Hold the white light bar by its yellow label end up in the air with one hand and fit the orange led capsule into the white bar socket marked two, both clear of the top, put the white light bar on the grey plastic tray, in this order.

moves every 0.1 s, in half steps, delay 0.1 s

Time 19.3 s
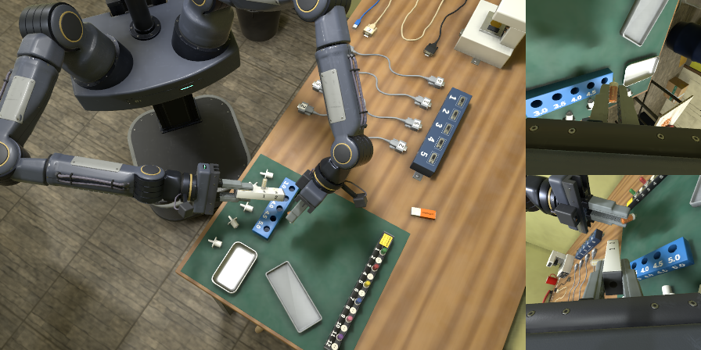C565 R490740348596527502480576438019e358709355 L514745335447578467458442430010e528663422

L500476548507498536500
L499476550507500536500
L499476550507500536500
L500476548507500536500
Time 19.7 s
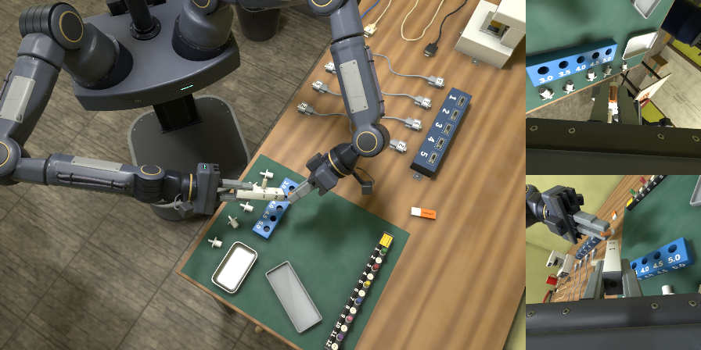C565 R491740348596527502479576438019e358709355 L514740345428562470475436427010e535666429

L501476547507500536500
L500476546507498533500
L493480541506498531500
L479492524504500524500
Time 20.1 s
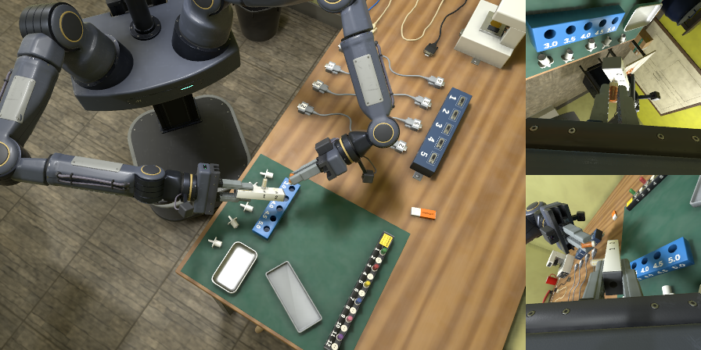C565 R491740348596527502479576438019e358709355 L514735355415544472493436424010e540670435

L465506506502502514500
L464512494
L469510494
L482506496
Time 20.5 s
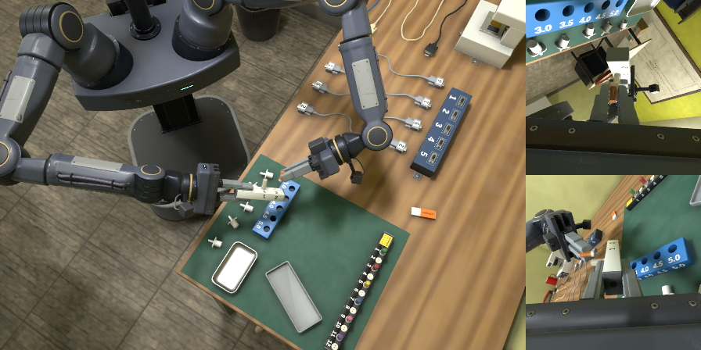C565 R491740348596527502479576438019e358709355 L508737356411536473498436423010e541673436

hold
L499498502
hold
hold
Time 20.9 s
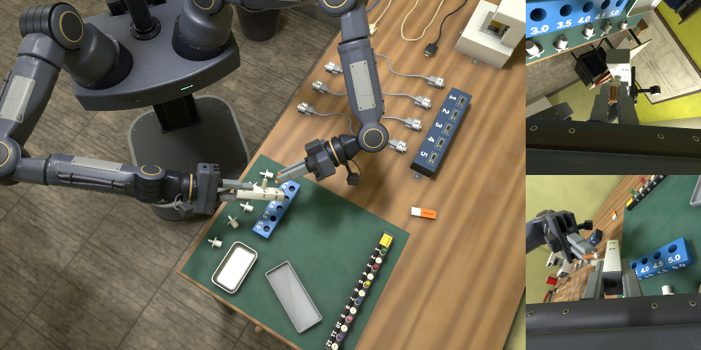C565 R491740348596527502479576438019e358709355 L507737356411536473498436423010e541673435

hold
L496498502
L494498501
hold
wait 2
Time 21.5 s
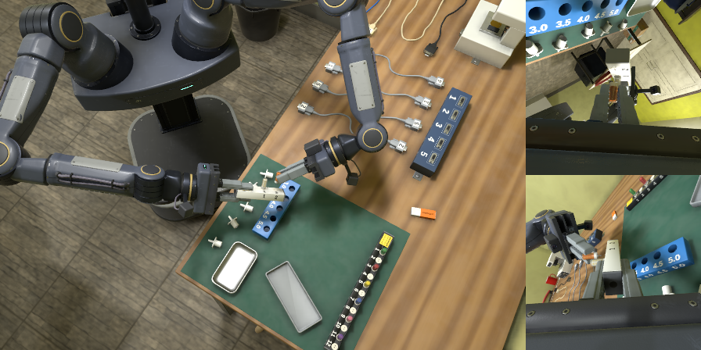C565 R491740348596527502479576438019e358709355 L506737355411536473498436423010e541673435

L497504498
L497508495
L497508495
L498504496500498497500
L497502498
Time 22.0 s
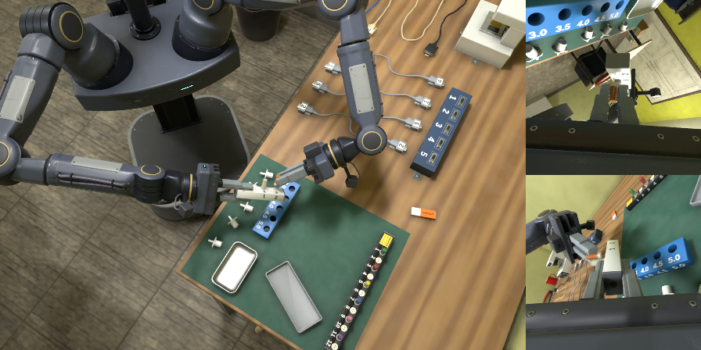C565 R491740348596527502479576438019e358709355 L506739354411536473498436423010e541675434

L497502498
L497504498
L497502498
R499496502
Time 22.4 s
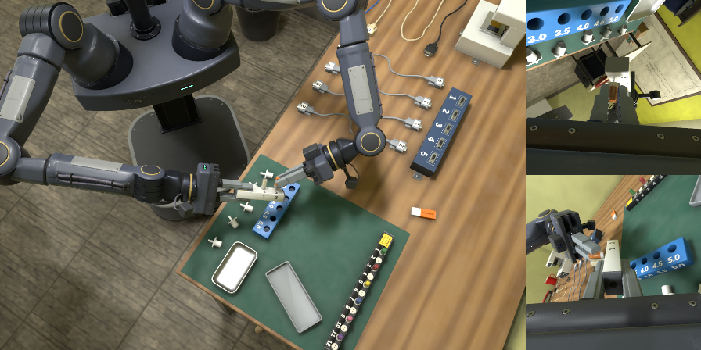C565 R490740348596528501479576438019e358708355 L506740353411537472498436423010e541675434

L497500500500500500500
hold
hold
L497504498500500500500
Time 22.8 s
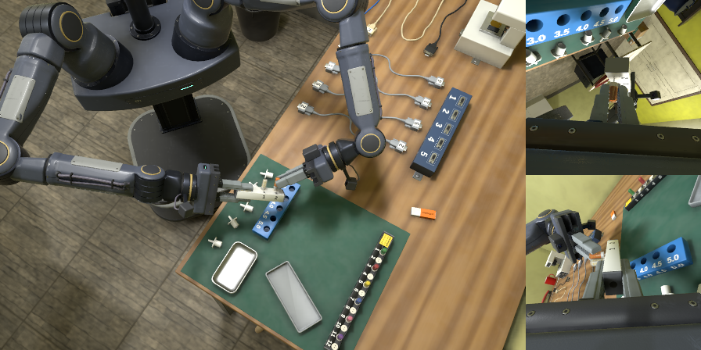C565 R490740348596528501479576438019e358708355 L506740353411537472498436423010e541675433

L497508495499500502500
L495510493499502502500
L495510493499502502500
L495512493500502503500
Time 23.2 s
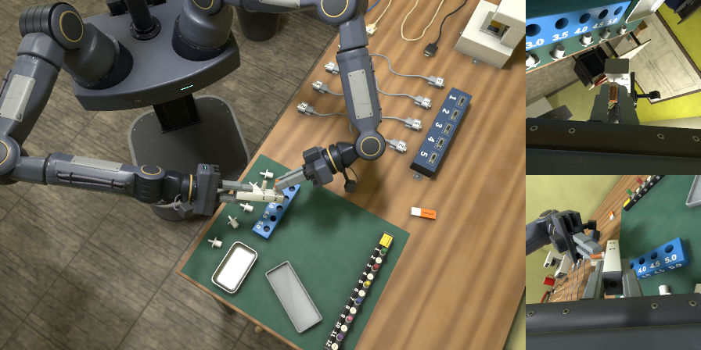C565 R490741347596529500477575438019e358707355 L505741352410535473498436423010e541677432

L496514492
L495514491500500500500
L495514491500500500500
hold
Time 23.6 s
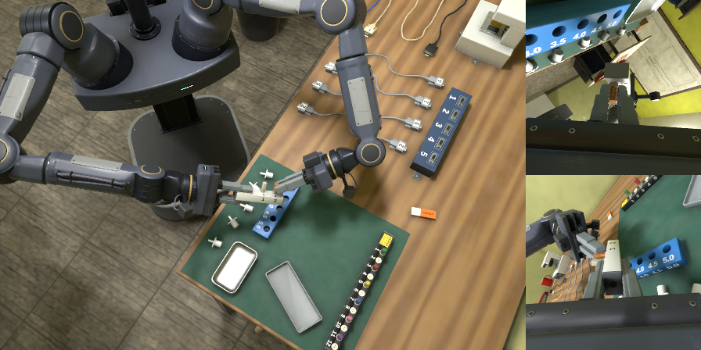C565 R490741347595530500476575438020e358705355 L505743351409533474499436424010e541681430

hold
L499498504501498496500
L501492511502496491500
L502488514502494491500
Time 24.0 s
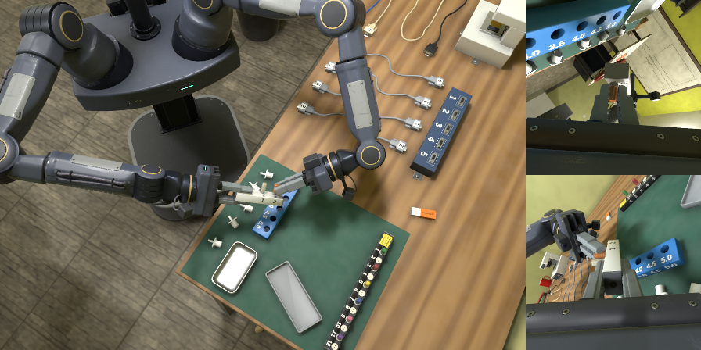C565 R490741346595530499476575438020e358704355 L505743351409532475499436424010e540682430

L500488513501496493500
L499492507501498496500
L499496504
hold
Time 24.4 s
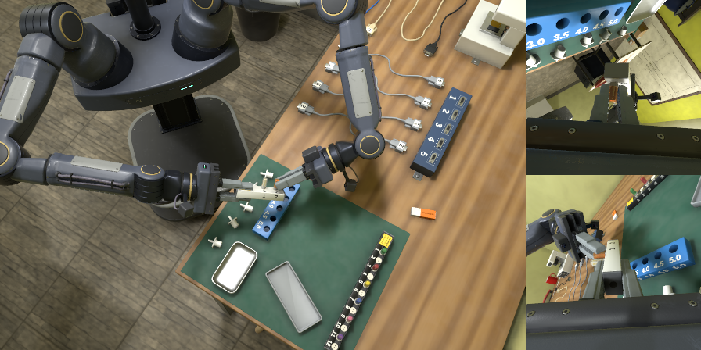C565 R491740348596527502480576438020e358709355 L505741353411537472498436423010e541676433

hold
L499498502
L497500500500500500540
L497500500500500500540
L497498500500500500540
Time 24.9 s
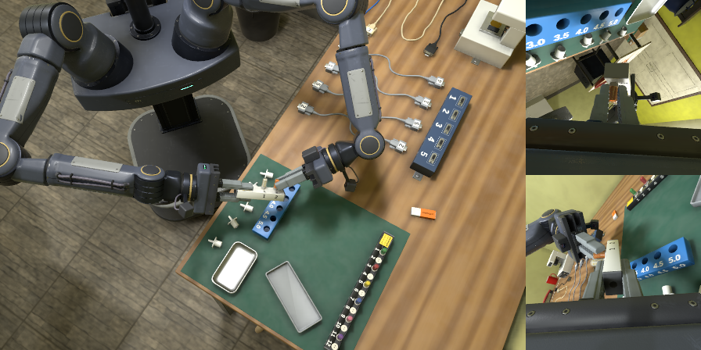C565 R491740348596527502480576438019e358709355 L505741352411537472498436423010e541676433

L499498502500500500540
L499498502500500500539
hold
hold
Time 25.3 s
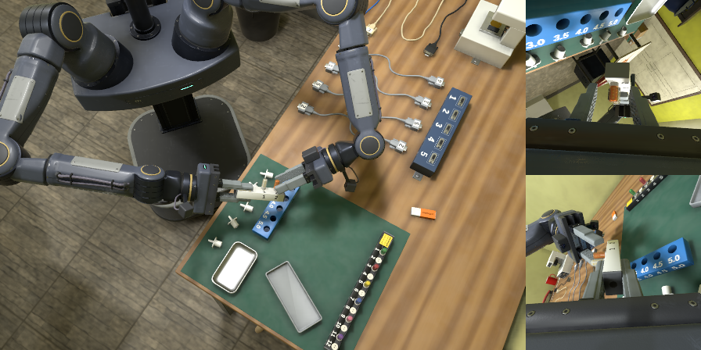C565 R491740348596527502479576438019e358709355 L505741352411537472498436423049e541676433

hold
hold
L497498500502492501500
L498498499503482502500
L497496498506474502500
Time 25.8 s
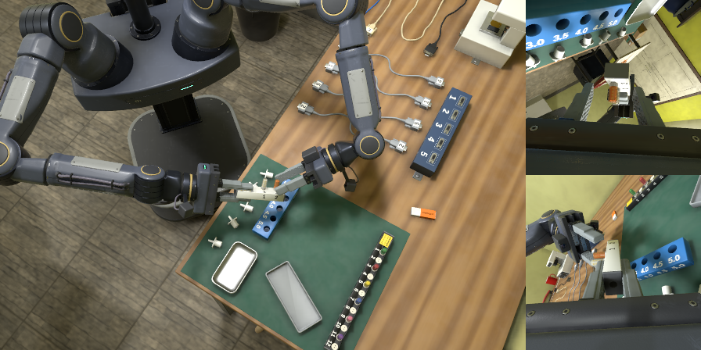C565 R491740348596527502479576438019e358709355 L505741352412536470500437422052e541676433

L495498493507468501500
L493506489506468492500
L493512487506472482500
L493512489506478479500
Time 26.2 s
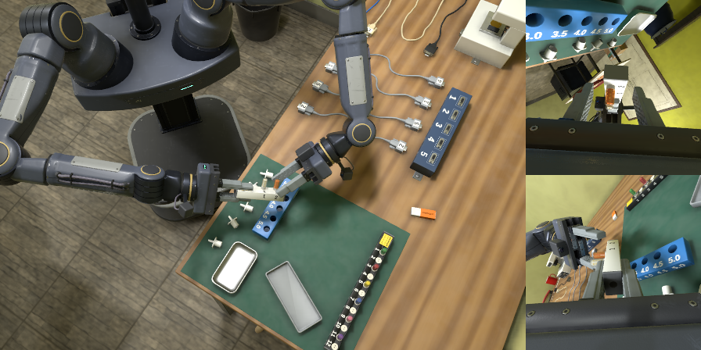C565 R491740348596527502479576438019e358709355 L505741350420539454516440421052e542670439

L493510492504486482500
hold
L498500499501498496500
hold
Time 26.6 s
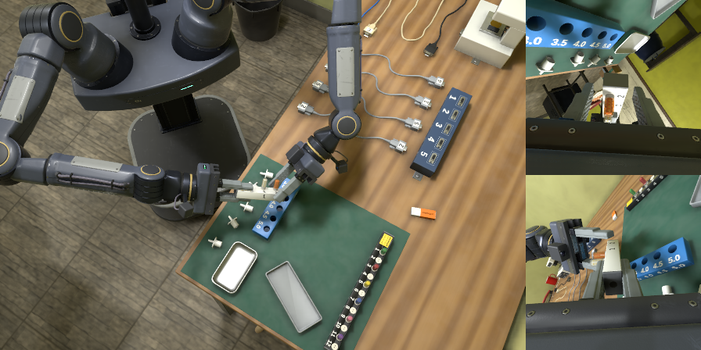C565 R490740348596527502479576438019e358709355 L504744348431549447518441422052e539664440

L498498503500500500460
L498498503500500500460
L499498502500500500460
hold
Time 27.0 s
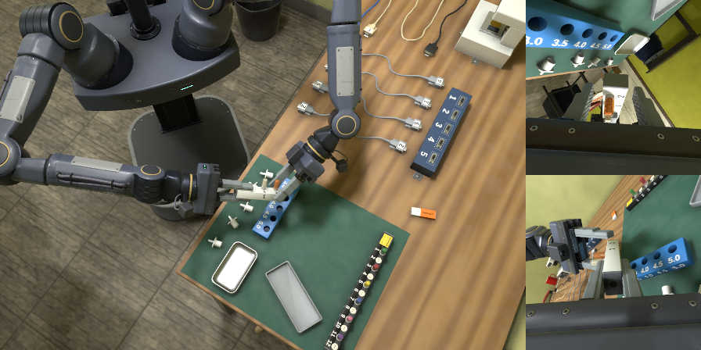C565 R491740348596527502479576438019e358709355 L504744348432550446519441421052e539664440

L497498500500500500460
L497498500500500500466
hold
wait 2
L498498503
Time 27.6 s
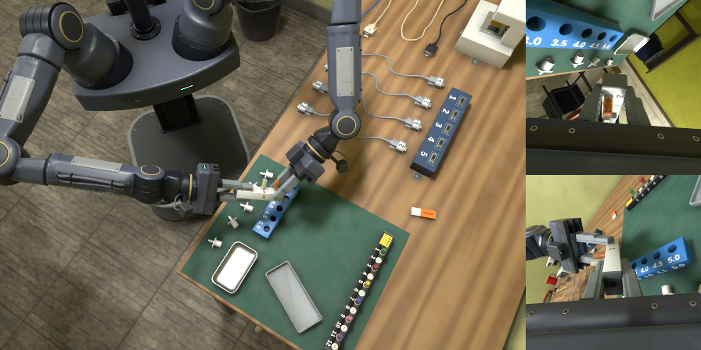C565 R490740348596528502479576438019e358709355 L504744348432550446519441421029e539664440

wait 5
R499498502498500499525
hold
hold
hold
